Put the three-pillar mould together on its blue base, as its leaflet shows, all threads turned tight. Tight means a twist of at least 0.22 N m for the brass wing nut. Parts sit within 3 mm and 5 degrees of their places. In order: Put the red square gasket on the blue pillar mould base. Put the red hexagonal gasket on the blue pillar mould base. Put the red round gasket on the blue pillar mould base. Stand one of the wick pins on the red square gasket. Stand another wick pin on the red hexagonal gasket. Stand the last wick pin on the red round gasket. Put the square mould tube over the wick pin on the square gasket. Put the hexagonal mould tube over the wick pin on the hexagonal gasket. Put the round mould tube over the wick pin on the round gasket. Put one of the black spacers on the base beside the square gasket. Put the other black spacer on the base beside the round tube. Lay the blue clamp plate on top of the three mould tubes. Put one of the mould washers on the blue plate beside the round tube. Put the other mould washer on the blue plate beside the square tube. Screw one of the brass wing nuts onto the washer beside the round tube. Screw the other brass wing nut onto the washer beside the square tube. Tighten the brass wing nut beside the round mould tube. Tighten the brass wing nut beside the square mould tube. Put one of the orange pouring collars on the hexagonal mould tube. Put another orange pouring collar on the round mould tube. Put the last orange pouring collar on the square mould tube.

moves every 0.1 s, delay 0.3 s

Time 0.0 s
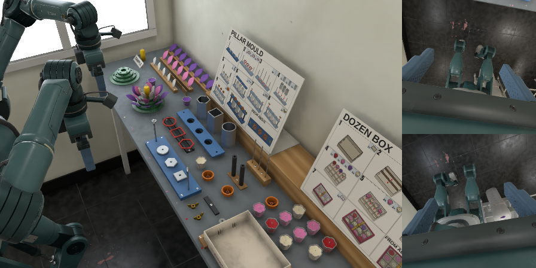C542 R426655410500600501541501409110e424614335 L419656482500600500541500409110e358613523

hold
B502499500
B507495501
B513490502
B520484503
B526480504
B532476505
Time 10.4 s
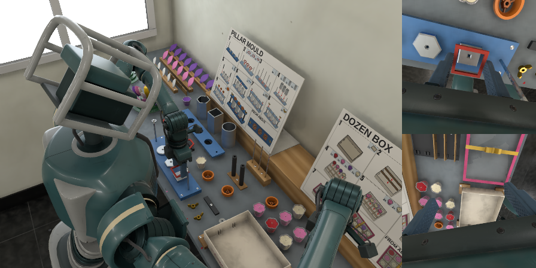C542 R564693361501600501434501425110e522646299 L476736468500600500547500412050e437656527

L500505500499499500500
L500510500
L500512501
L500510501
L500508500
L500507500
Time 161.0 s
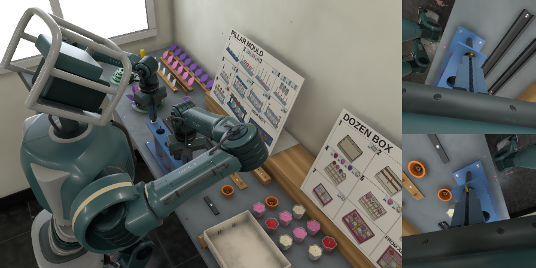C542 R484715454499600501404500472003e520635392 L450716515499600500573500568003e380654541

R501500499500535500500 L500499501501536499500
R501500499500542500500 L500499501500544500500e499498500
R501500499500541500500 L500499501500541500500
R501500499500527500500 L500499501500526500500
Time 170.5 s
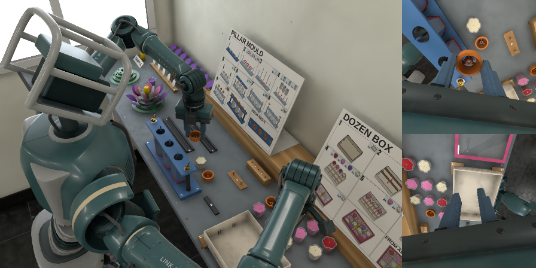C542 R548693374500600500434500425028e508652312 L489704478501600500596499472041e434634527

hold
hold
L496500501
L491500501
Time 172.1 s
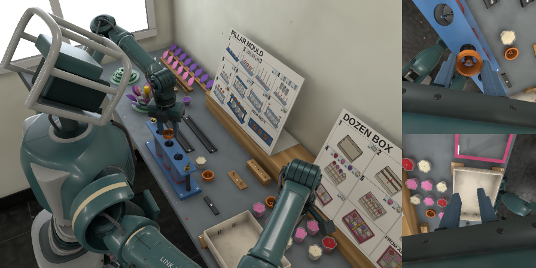C542 R548693374500600500434500425028e508652312 L468709485500600501596500472041e416637536

L499510501
L499510500
L499509500e501500500
L500507500
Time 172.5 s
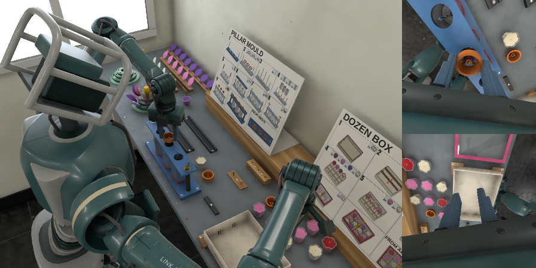C542 R548693374500600500434500425028e508652312 L467714485500600501596500472041e416639537

L500507500
L500507500
L500506501
L500504500
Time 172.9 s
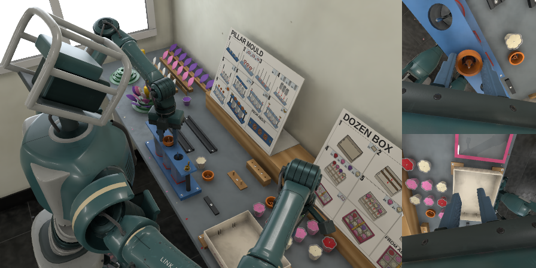C542 R548693374500600500434500425028e508652312 L467717485500600501596500472041e417640537

L500502500
hold
hold
L500502500500500500510
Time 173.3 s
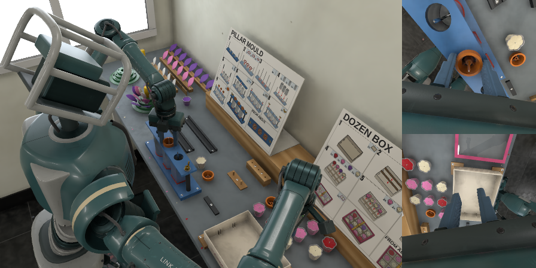C542 R548693374500600500434500425028e508652312 L467719485500600500596500472041e418641537

L500502500500500500508
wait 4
L500495501
L500487500
L502474499
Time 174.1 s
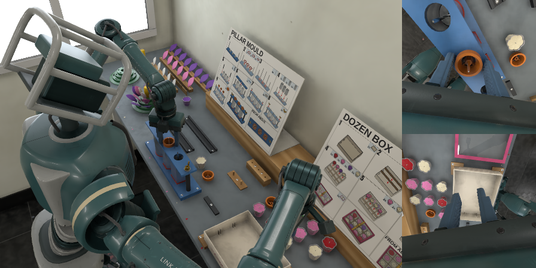C542 R548693374500600500434500425028e508652312 L467719485500600500596500472049e418641537

L506466497
L517468493
L528478488500500500509e525484486
L541493483e540490481
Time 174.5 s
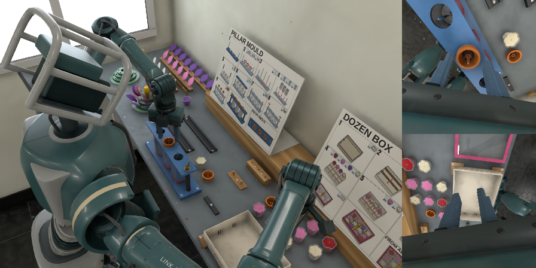C542 R548693374500600500434500425028e508652312 L468712485501600501596500472049e416639537

L551505479e550498476
L551519478e551508475
L547530480500500500500e547515476
L535539486e537520481
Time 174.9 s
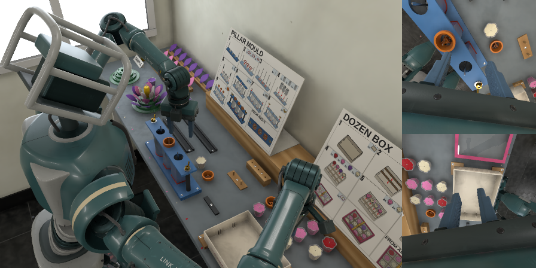C542 R548693374500600500434500425028e508652312 L482705479500600501596500472058e426633531

L524543491e527523487
L512543495e517523494
L504537499e510520498
L500527501e505512499
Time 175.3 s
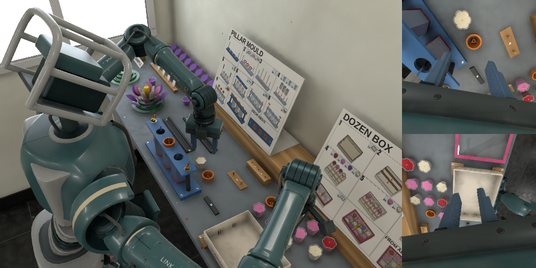C542 R548693374500600500434500425028e508652312 L499718472499600501596501472058e446639521

L500517500
L500508500
hold
hold
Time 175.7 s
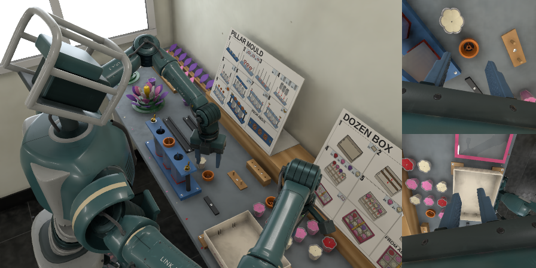C542 R548693374500600500434500425028e508652312 L501732471500600501596501472058e451647519

hold
L500505500
L499511500
L499518500
L500523501
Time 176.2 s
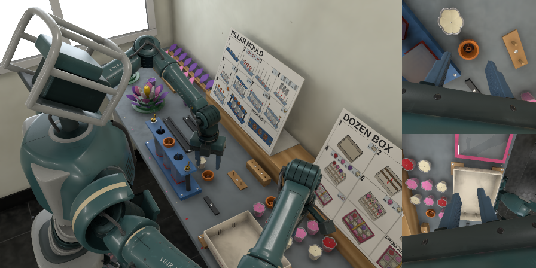C542 R548693374500600500434500425028e508652312 L501733471500600501596500472058e452648518

L500524501
L500520500
L500514500
L500509500
